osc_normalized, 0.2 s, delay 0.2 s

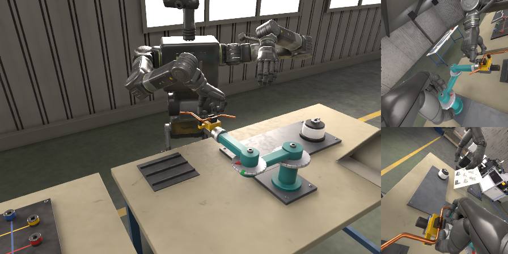R 526 27 263, -1 0 -100, -23 97 0, 19, tips 17 23 107, 17 71 108, 7 44 74, -10 40 66, -21 39 60. L 433 234 347, 25 -7 -97, -93 27 -26, 48, tips 15 -15 124, 21 -78 125, 4 -78 126, -13 -79 122, -27 -81 109. Base. Camera 1459 -149 731, -87 9 -48, 11 99 -1

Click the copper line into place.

[-0.002, 0.000, 0.001, -0.004, 0.001, 0.016, 0.59, 0.000, 0.000, 0.000, 0.000, 0.000, 0.000, 0.000, 0.000, 0.000, 0.000, 0.000, 0.000, 0.000, 0.000, 0.000, 0.000, 0.000, 0.000, 0.000, 0.000, 0.000, 0.00, 0.000, 0.000, 0.000, 0.000, 0.000, 0.000, 0.000, 0.000, 0.000, 0.000, 0.000, 0.000, 0.000, 0.000, 0.000, 0.000, 0.000, 0.000]
